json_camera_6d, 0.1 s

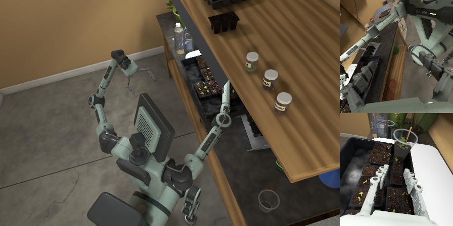R 310 -318 1689, -5 -30 95, 98 -18 -1, 46. L -128 -134 1396, 64 77 -3, -77 64 -6, 116. Camera 1301, -12 -62 -77
{"right": {"position": [0.310, -0.318, 1.689], "rotation": [-0.175, -0.937, -0.302, 0.983, -0.181, -0.007], "gripper": 0.046}, "left": {"position": [-0.128, -0.134, 1.396], "rotation": [0.032, -0.059, -0.998, -0.767, 0.639, -0.062], "gripper": 0.116}}

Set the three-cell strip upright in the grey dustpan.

{"right": {"position": [0.315, -0.324, 1.698], "rotation": [-0.188, -0.928, -0.322, 0.980, -0.199, 0.002], "gripper": 0.046}, "left": {"position": [-0.128, -0.135, 1.396], "rotation": [0.030, -0.061, -0.998, -0.767, 0.639, -0.062], "gripper": 0.116}}
